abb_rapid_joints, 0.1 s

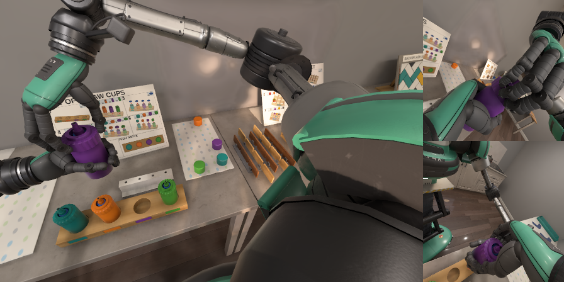R joints 95 43 -77 97 124 -79 -48, 410 -54 394, -1 3 -100, -24 97 3, 52, tips 14 12 125, 21 77 125, 4 80 125, -13 74 121, -27 75 109. L joints 49 24 -51 81 132 -70 10, 389 -72 335, -83 -55 -5, -55 83 3, 13, tips 16 -26 123, 21 -60 124, 5 -48 122, -12 -55 121, -28 -69 108. Torso joints 388. Base. Head -44 42. Camera 67 -59 613, 52 -51 -68, -70 -72 1
T_ROB_R: MoveAbsJ [94.7,42.9,-76.6,96.9,123.9,-79.3,-47.7], vmax, fine, tool0;
T_ROB_R: g_MoveTo 51.6;
T_ROB_R: Set_thumb [14.2,12.3,124.7];
T_ROB_R: Set_index [21.3,77.5,125.3];
T_ROB_R: Set_middle [3.6,80.2,125.2];
T_ROB_R: Set_ring [-12.7,74.4,121.3];
T_ROB_R: Set_little [-27.4,74.7,109.2];
T_ROB_L: MoveAbsJ [48.5,24.0,-51.1,81.5,132.4,-69.8,10.3], vmax, fine, tool0;
T_ROB_L: g_MoveTo 12.6;
T_ROB_L: Set_thumb [15.6,-26.4,122.6];
T_ROB_L: Set_index [21.0,-59.7,123.9];
T_ROB_L: Set_middle [5.1,-48.3,121.9];
T_ROB_L: Set_ring [-12.2,-55.4,120.8];
T_ROB_L: Set_little [-27.6,-69.5,108.5];
Set_torso [388.5];
Set_base [0.0,0.0,0.0];
Set_head [-44.3,42.5];

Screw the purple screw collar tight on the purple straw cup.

T_ROB_R: MoveAbsJ [100.8,50.2,-82.1,109.3,113.1,-65.4,-17.2], vmax, fine, tool0;
T_ROB_R: g_MoveTo 36.8;
T_ROB_R: Set_thumb [15.3,16.7,124.6];
T_ROB_R: Set_index [21.4,75.9,125.3];
T_ROB_R: Set_middle [3.7,76.4,125.2];
T_ROB_R: Set_ring [-12.7,75.3,121.4];
T_ROB_R: Set_little [-27.3,74.5,109.2];
T_ROB_L: MoveAbsJ [45.1,28.5,-50.0,90.1,129.5,-59.2,13.8], vmax, fine, tool0;
T_ROB_L: g_MoveTo 0.0;
T_ROB_L: Set_thumb [18.2,-52.2,115.4];
T_ROB_L: Set_index [20.3,-48.3,120.8];
T_ROB_L: Set_middle [5.1,-44.4,120.0];
T_ROB_L: Set_ring [-12.0,-52.6,119.9];
T_ROB_L: Set_little [-26.8,-68.0,108.4];
Set_torso [385.9];
Set_base [0.1,0.0,0.0];
Set_head [-44.2,42.5];
